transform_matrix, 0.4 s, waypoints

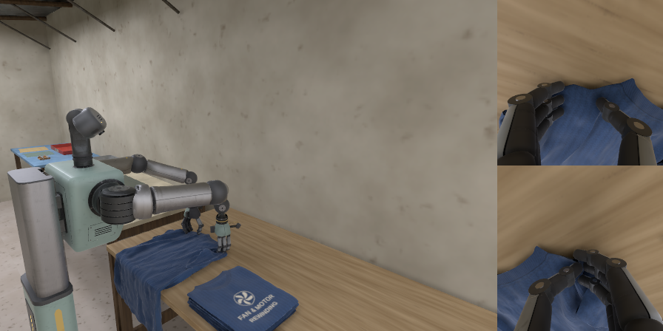R 610 -103 18, 0 1 -100, -39 -92 -1, 0, tips 0 -5 142, 23 0 143, 0 11 146, -23 2 144. L 626 160 20, 1 -1 -100, 27 -96 1, 49, tips 0 34 145, 23 -32 147, 0 -33 146, -23 -33 146. Base. Camera -305 -1176 804, 69 68 -24, 70 -71 1
right matrix: 0.921 -0.390 0.000 0.610 -0.390 -0.921 0.006 -0.103 -0.003 -0.005 -1.000 0.018; gripper: 0.000; thumb: 0.000 -0.005 0.142; index: 0.023 0.000 0.143; middle: 0.000 0.011 0.146; ring: -0.023 0.002 0.144
left matrix: 0.962 0.273 0.012 0.626 0.273 -0.962 -0.010 0.160 0.009 0.013 -1.000 0.020; gripper: 0.049; thumb: 0.000 0.034 0.145; index: 0.023 -0.032 0.147; middle: 0.000 -0.033 0.146; ring: -0.023 -0.033 0.146
base: 0.000 0.000 0.000

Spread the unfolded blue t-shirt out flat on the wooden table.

right matrix: 0.924 -0.383 0.006 0.610 -0.383 -0.924 0.002 -0.104 0.005 -0.004 -1.000 0.015; thumb: 0.000 0.008 0.135; index: 0.023 -0.001 0.143; middle: 0.000 -0.001 0.142; ring: -0.023 -0.001 0.142
left matrix: 0.964 0.266 0.021 0.624 0.266 -0.964 -0.015 0.159 0.016 0.020 -1.000 0.019; thumb: 0.000 0.035 0.145; index: 0.023 -0.033 0.147
base: 0.001 0.000 0.000
